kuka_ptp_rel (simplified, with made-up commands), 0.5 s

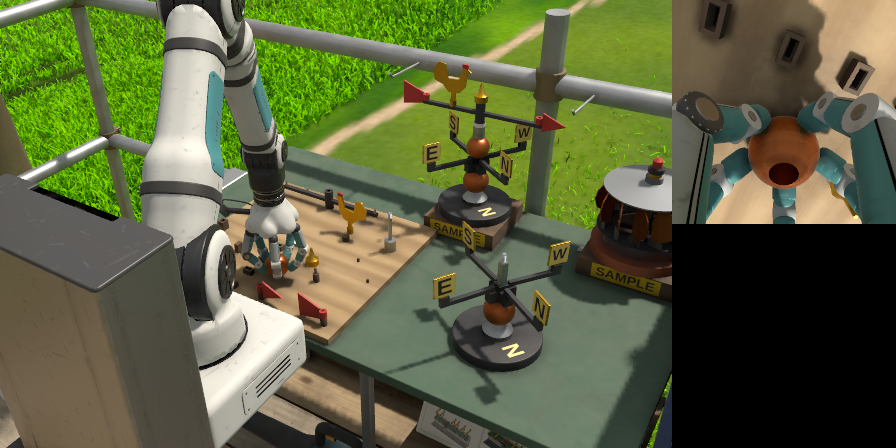R joints -26 34 118 0 28 59, 474 202 50, 0 0 -100, 84 -54 0, 42, tips 0 -29 146, 28 -9 146, 17 24 146, -17 24 146, -28 -9 146. Torso joints 652. Base. Camera -421 -590 901, 68 49 -54, 56 -83 -5

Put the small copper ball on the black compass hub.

PTP_REL {A1 6.77, A2 -9.32, A3 3.45, A4 0.06, A5 5.88, A6 -6.82}
GRIP(27.2)
